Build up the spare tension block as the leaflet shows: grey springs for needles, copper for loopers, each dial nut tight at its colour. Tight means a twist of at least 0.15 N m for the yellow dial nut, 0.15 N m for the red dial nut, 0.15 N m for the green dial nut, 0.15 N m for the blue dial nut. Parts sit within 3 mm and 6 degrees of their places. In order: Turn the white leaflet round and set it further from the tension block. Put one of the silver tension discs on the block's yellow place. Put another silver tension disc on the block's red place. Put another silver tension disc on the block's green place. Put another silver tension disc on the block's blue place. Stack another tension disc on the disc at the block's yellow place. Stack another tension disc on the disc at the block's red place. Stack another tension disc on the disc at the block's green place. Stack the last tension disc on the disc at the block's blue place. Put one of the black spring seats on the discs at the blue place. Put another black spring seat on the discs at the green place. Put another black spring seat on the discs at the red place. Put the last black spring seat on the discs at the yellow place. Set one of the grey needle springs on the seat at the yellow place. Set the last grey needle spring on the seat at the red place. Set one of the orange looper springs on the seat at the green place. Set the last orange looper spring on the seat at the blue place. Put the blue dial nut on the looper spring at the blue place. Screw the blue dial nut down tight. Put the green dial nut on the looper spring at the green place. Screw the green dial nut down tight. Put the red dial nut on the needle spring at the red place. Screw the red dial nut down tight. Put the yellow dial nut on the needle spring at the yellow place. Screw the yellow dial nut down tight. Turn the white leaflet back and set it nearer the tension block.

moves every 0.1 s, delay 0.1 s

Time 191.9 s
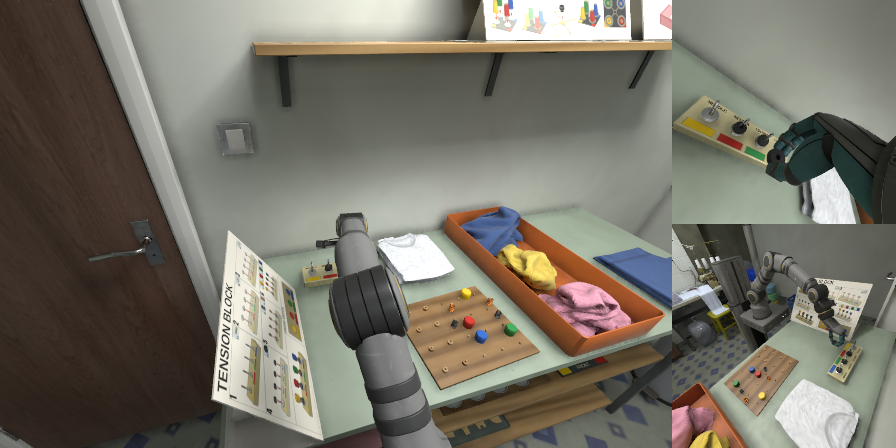C534 R508638415500600500508500600017t513524604i520553605m505554605e512570312

R439500519500490501500
R448503517500492501500t499510497m500494498
R458508513501494500500
R471513510501496500500
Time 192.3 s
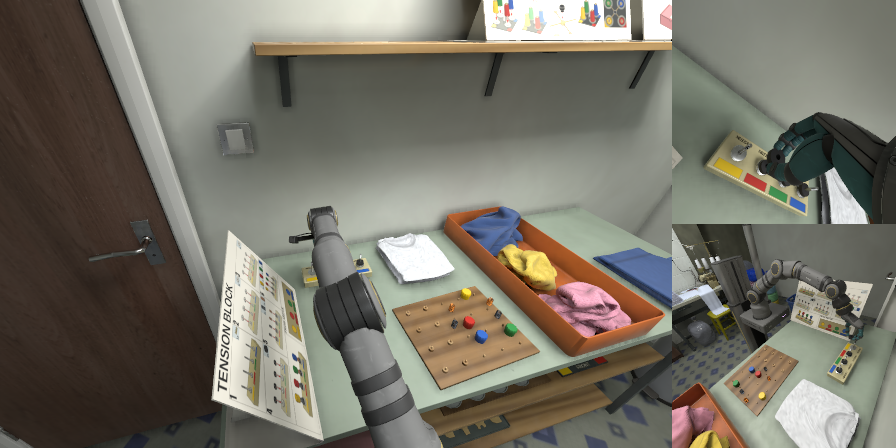C534 R489638421500600499497501600017t512524604i519553604m505554605e507579318

R483516506
R493514503i500497500
hold
R500504500t500508498i500498500m500494498
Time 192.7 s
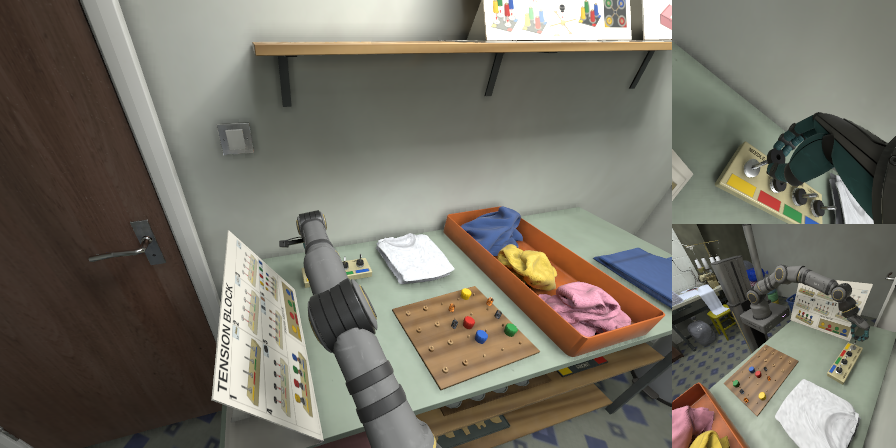C534 R483643423500600500495500600017t512524604i520552605m506555605e504585321

R501501500t500506499i500499500m500495498
hold
hold
hold
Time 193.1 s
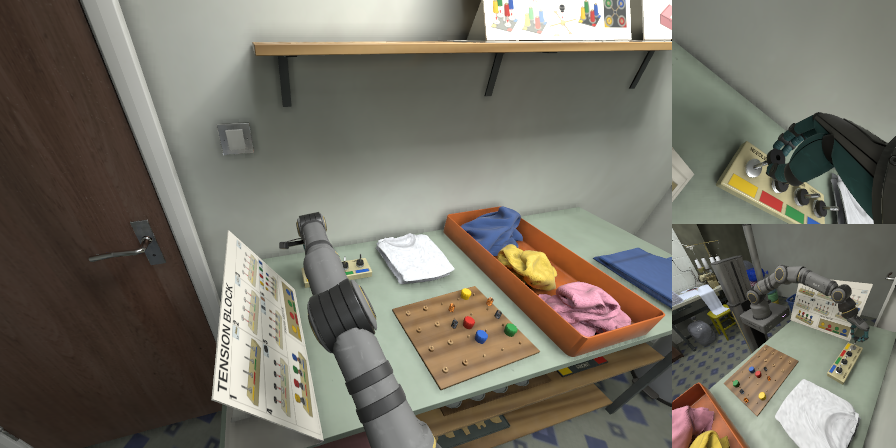C534 R483644423500600500495500600018t512523605i520553605m506554605e504585321

hold
hold
R501499500
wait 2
Rt501508498i499497499
hold
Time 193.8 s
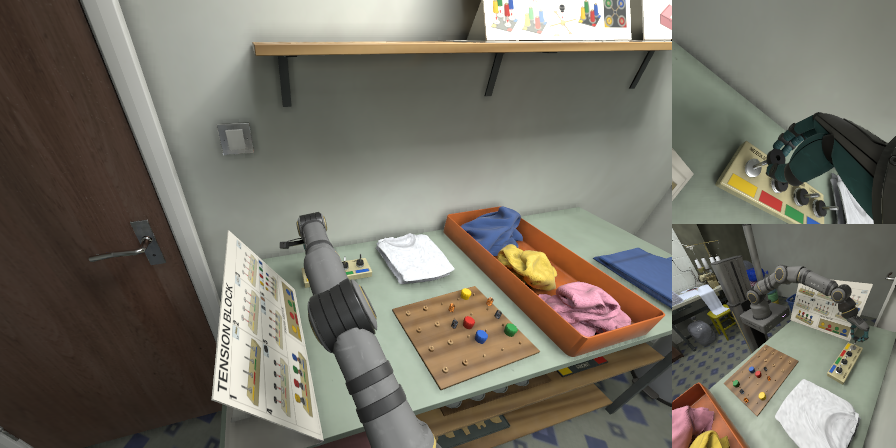C534 R483644423500600500495500600019t512523605i520554606m506554605e504585321

hold
R501501500
R501503501
R501504501
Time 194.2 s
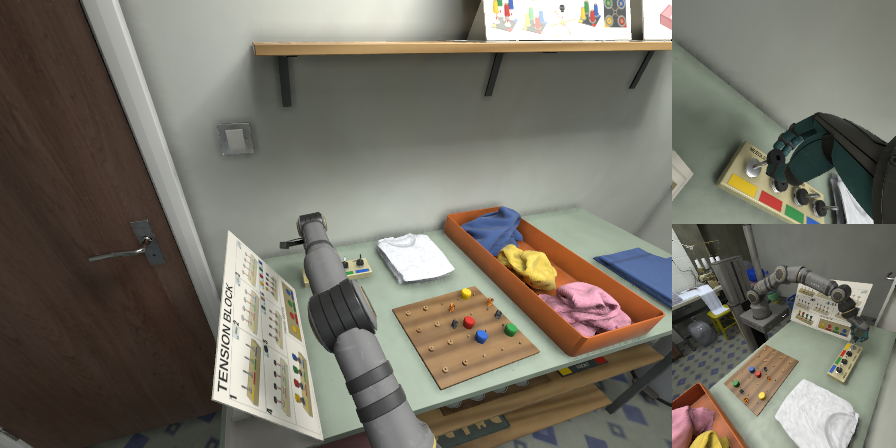C534 R483644423500600500495500600018t512523605i520554605m506554605e504585321

R501505501t502508498i500496499
R500504500
R500504500t501509498i499496499
R500503500
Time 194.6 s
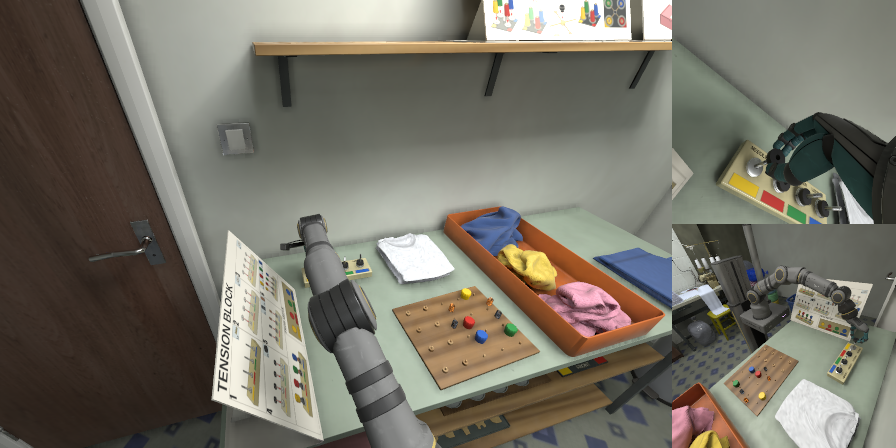C534 R483646424500600500495500600018t513523604i521554605m506554605e504586322

hold
R501502500
hold
R501501500i499495498
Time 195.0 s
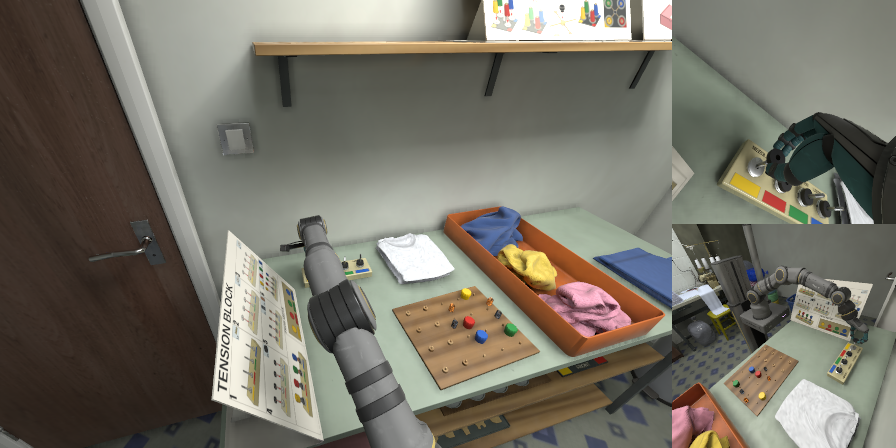C534 R483646424500600500495500600018t513523604i520554605m506554605e504586322

R501501501t501510497m499495498
R501502501
R501502500
R500504499t500510498
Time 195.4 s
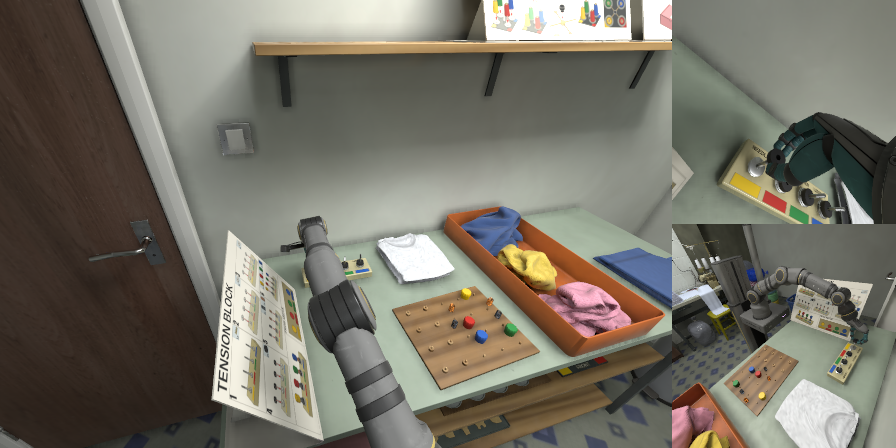C534 R483647424500600500495500600018t513523604i520554605m505554605e504587322

R500505499
R500506500
R501507500
R501506500
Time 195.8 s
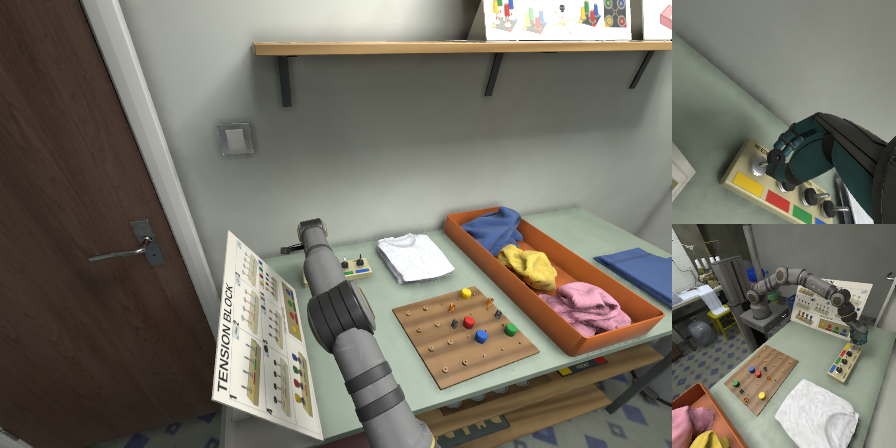C534 R483649424500600500495500600018t513523605i520554605m505554605e504587322

R501505499
hold
R501501500
R501500501
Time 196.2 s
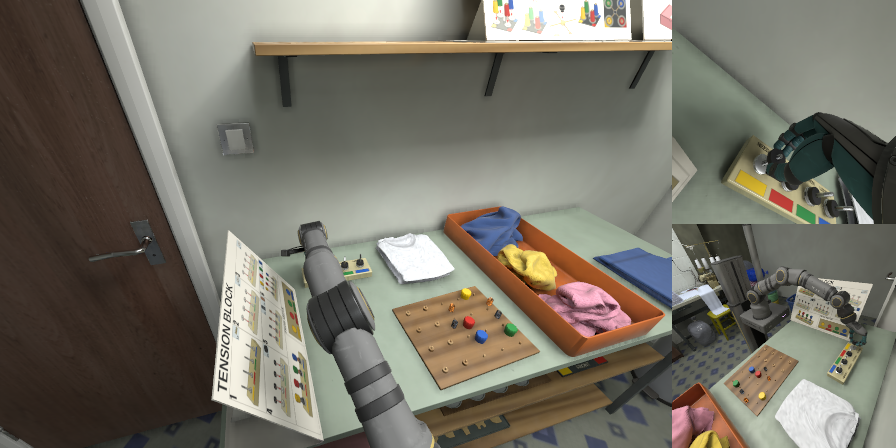C534 R483650423500600500495500600018t513523605i520554605m505554605e504587322

R501501501
R500501501
hold
R500500499
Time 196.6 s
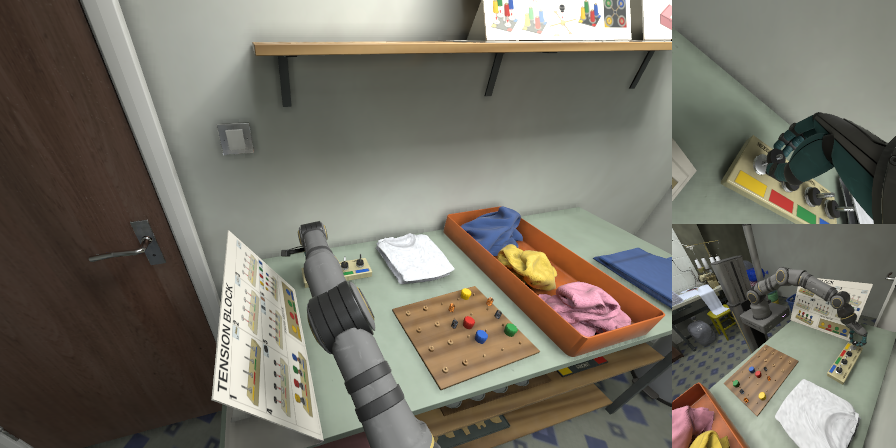C534 R483651424500600500495500600018t513523605i520554605m505554605e504588323

R501500499
hold
R501501500
R501503501
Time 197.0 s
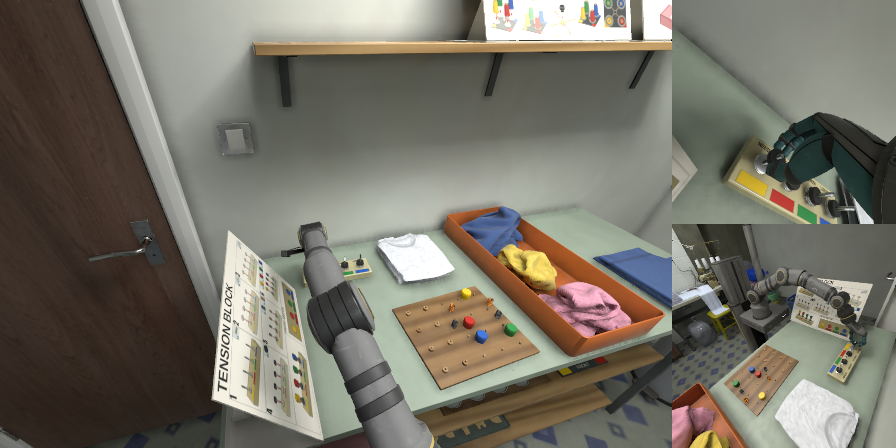C534 R483651424500600500495500600018t513523605i520554605m505554605e504588322

R501506500
R501508500
R500511500
R500511500
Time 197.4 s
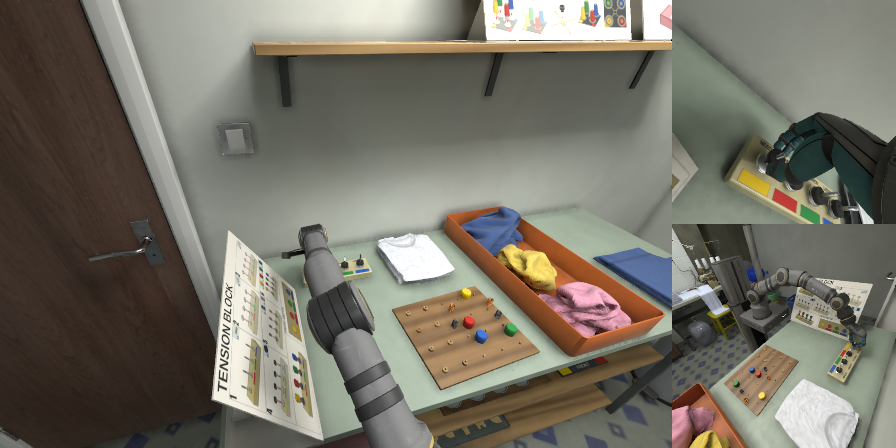C534 R483653424500600500495500600018t513523605i520554605m505554605e503588323

R501511500
R501507500
hold
hold
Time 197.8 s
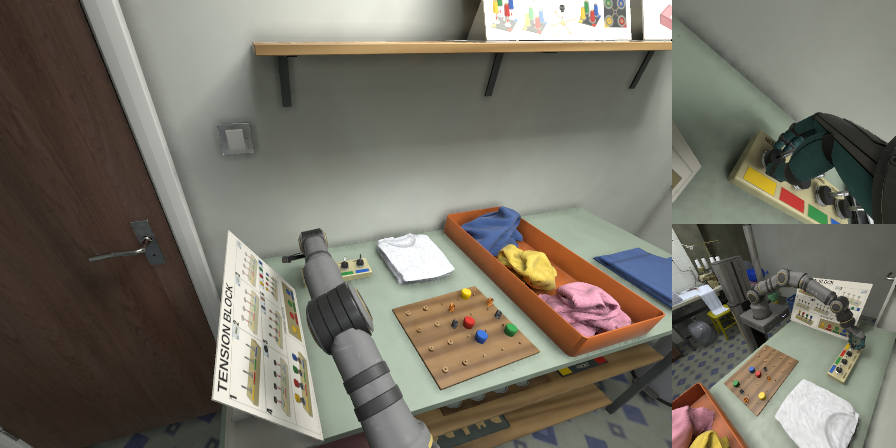C534 R483656424500600500495500600018t513523605i520554605m505554605e503589323

hold
Rt499508498i500496499m500496499
R500500500500499500500t500503500i500499500m500499500
R500500500500498500500t500499500i500501500m500501500
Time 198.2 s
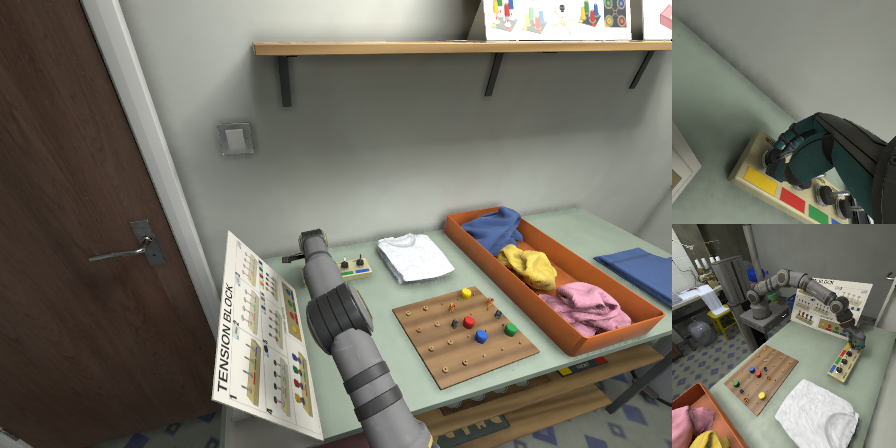C534 R483657424500600500495500600018t512523605i520554605m505554605e503590323

R501498500500497500500t501499500i500501500m500501500
R501487500t501498500i500502500m500502500
R501475500t500498500i500502500m500502500
R504462498500501500500
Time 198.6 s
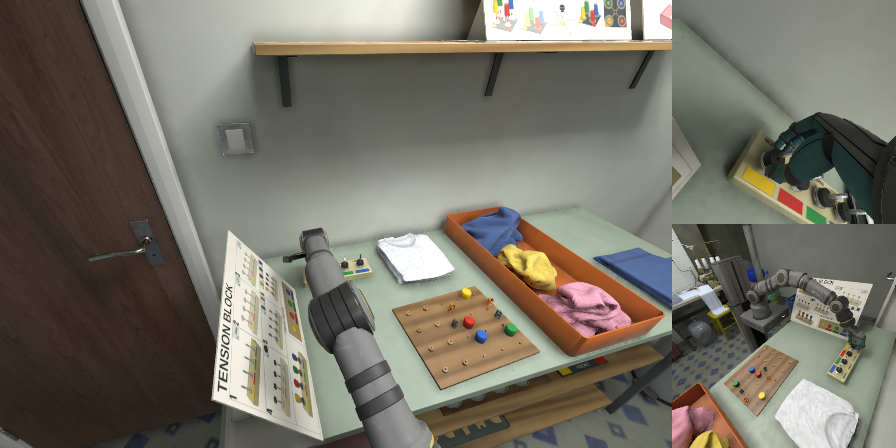C534 R483655424500600500492500600022t513521605i520556605m505556605e504589323

R511456496500503500500i500502500
R527459490500505500500m500501500
R543467485500507500500
R557479480499507500500i500501500
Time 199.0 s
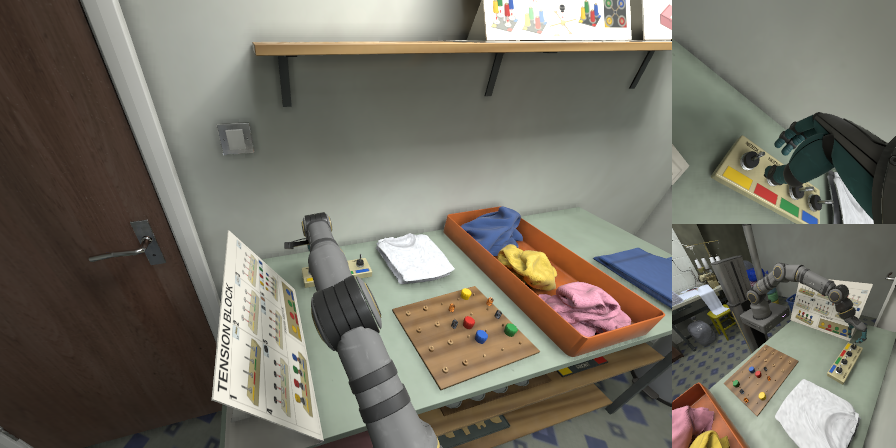C534 R486643422500600501494500600025t512520605i520558605m505557605e506583320

R563488477499508500500m501501500
R565495476499508500500
R566498475500508500500
R565500475500507500500
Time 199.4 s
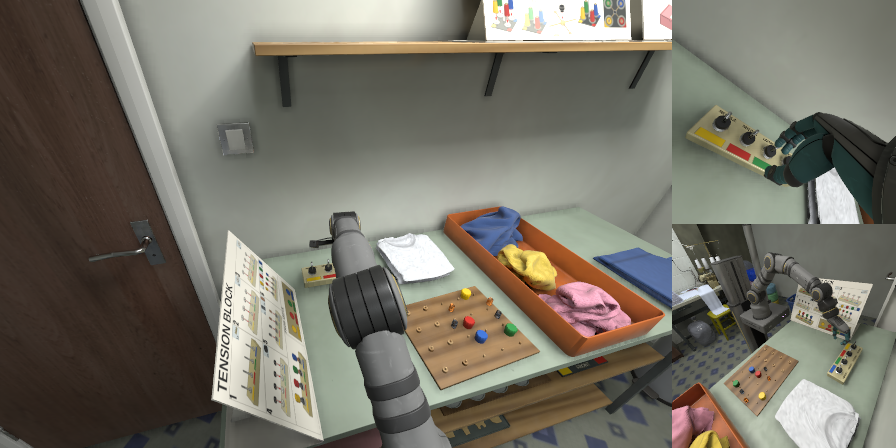C534 R508638414500600500504500600026t512520605i520558605m506559605e512571313

R565500474499507500500
R565500474499507500500
R564500473499508500500
R564500472500508500500
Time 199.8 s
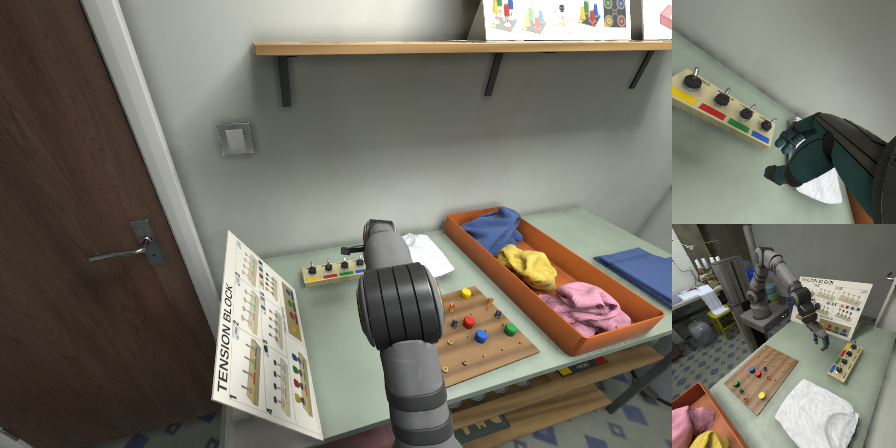C534 R529638406500600500512500599026t512520605i520558605m506559605e520563307

R563500470499508500500
R563500469499508499500
R562500467499508499500
R561500466500507500500
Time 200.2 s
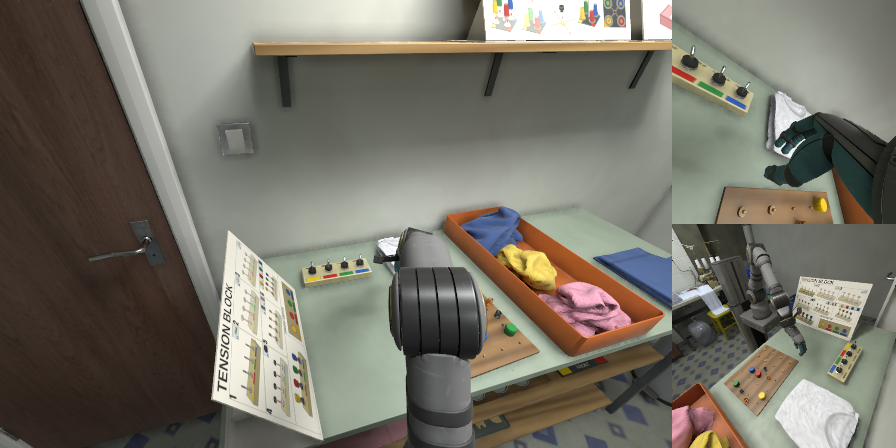C534 R549638396500600500521500598026t512520605i520558605m506559605e527559302

R560500465500507500500
R559500464500507500500
R557503465499508500500
R552511468499508500500
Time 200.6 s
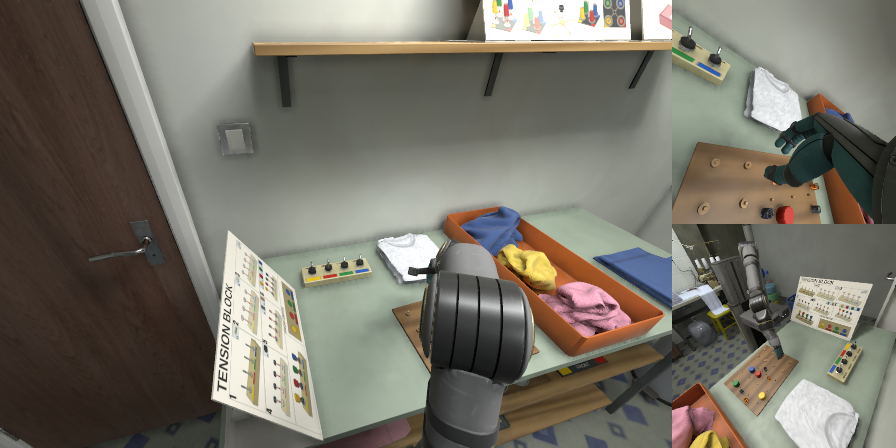C534 R566638386500600501528500596026t512520605i520558605m506559605e534556296

R543522473499507500500
R530529481500505500500
R519533488500504500500
R510530494
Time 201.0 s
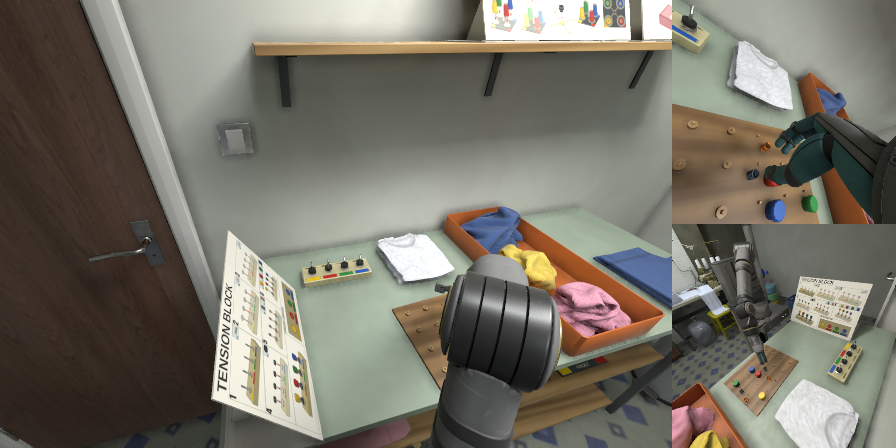C534 R582644375500600500536500593026t512520605i520558605m506559605e539555294

R505524497
R502515499
hold
hold
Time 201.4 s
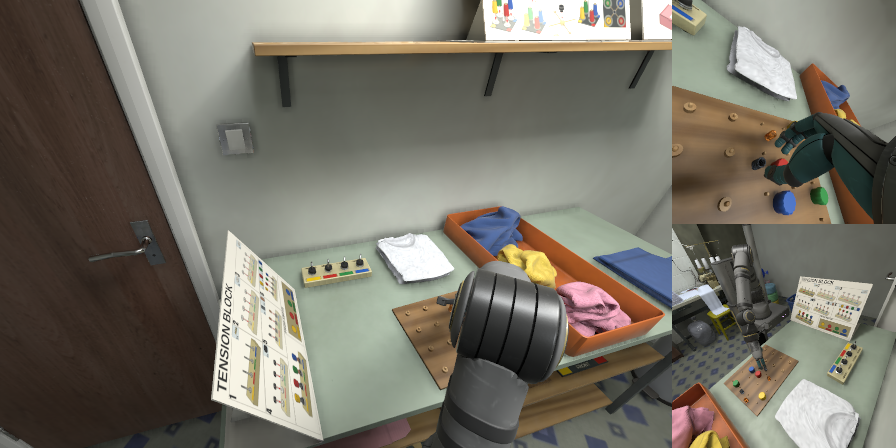C534 R584652374500600500538500593026t512520605i520558605m506559605e542557297

hold
hold
hold
hold
R499500501
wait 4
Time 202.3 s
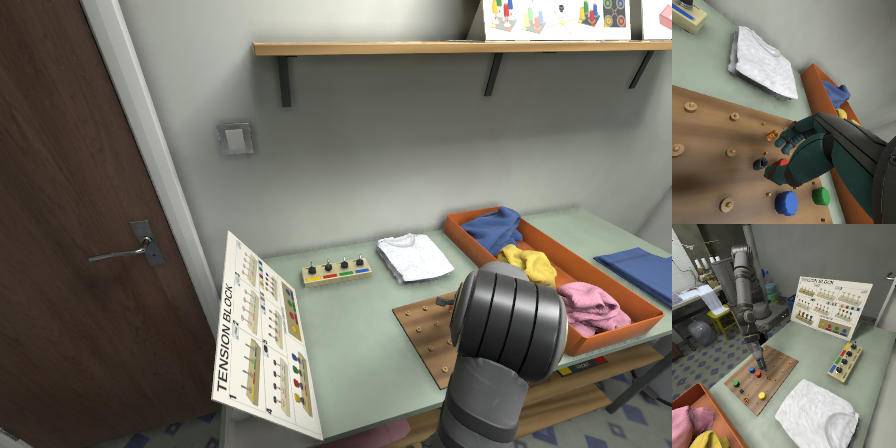C534 R584652374500600500538500593026t512520605i520558605m506559605e543557297

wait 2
R500509501
R501517502
R501523502
R501522502
R500518501
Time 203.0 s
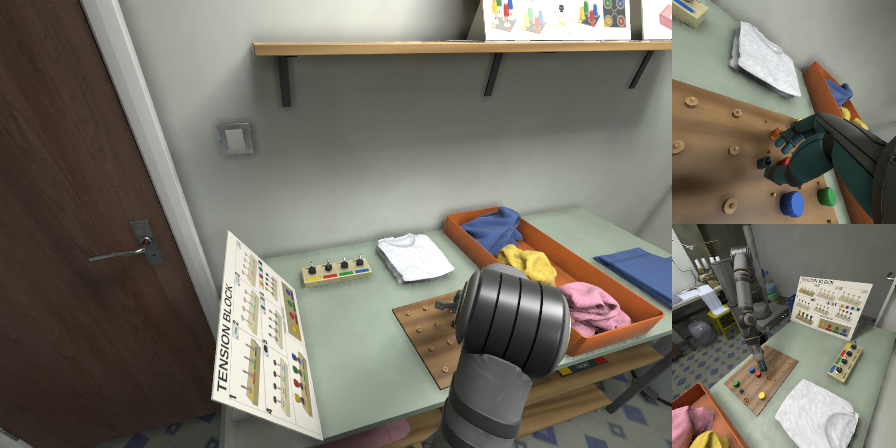C534 R584657375500600500537500593026t512520605i520558605m506559605e545559299

R500514501
R500509500
hold
hold
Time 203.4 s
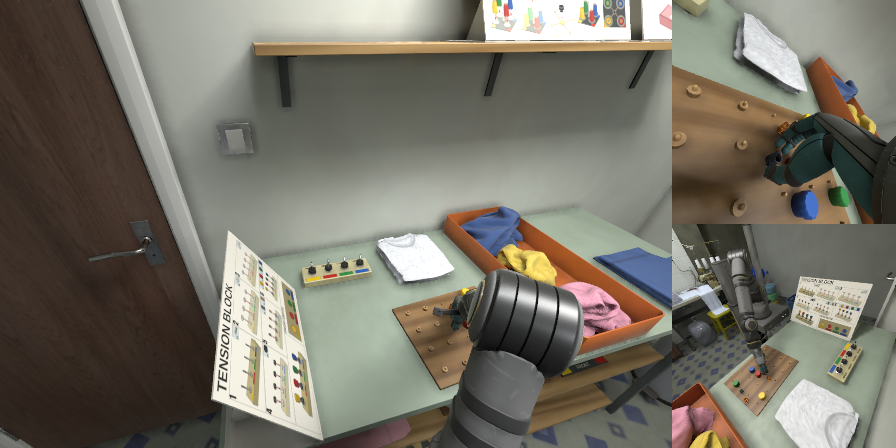C534 R584662375500600500537500593026t512520605i520558605m506559605e550561300

hold
hold
Rt500505499i500498500m500498500
Rt500507499i500496500m500495500
Rt500506500i500496500
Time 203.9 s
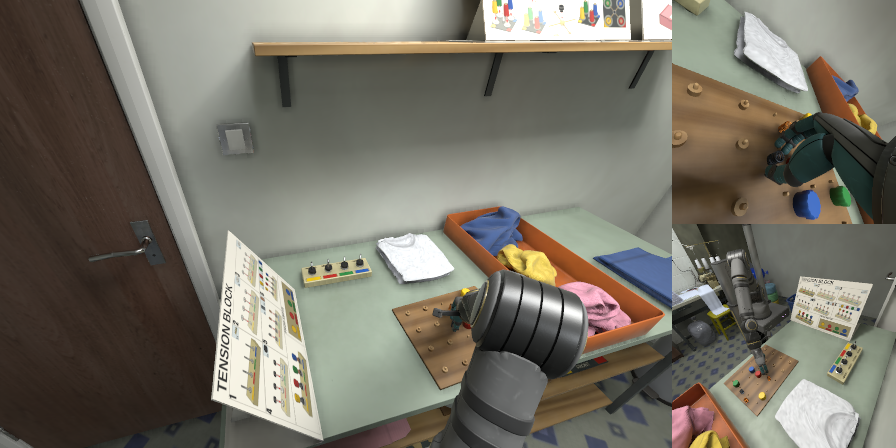C534 R584662375500600500538500593023t512522604i520557605m506558605e550561300

Ri500495500m500495500
Rt500503500i500495500m500495500
Rt500505500i500495500m500495500
Ri500495500m500496500
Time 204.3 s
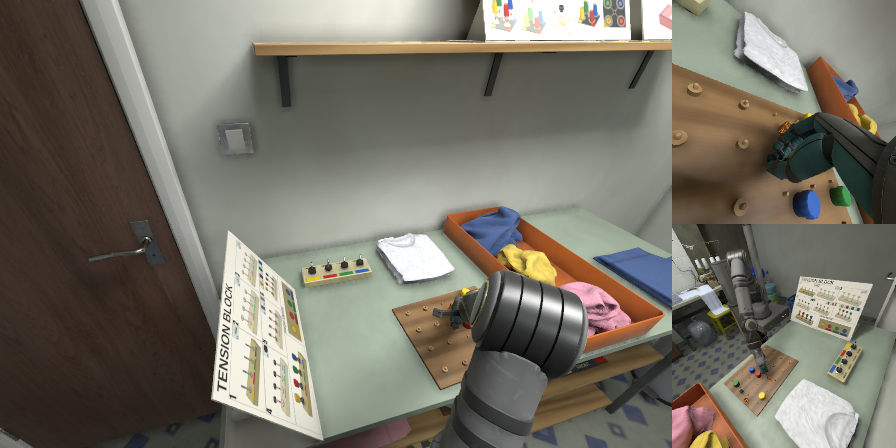C534 R584662375500600500538500593012t512527605i520551605m506551605e550561300

Rt501504499i499499499m500499499
Rt501508497i499498498m499498498
Rt501511496i499497498m499496498
R500499501t501509497i499496499
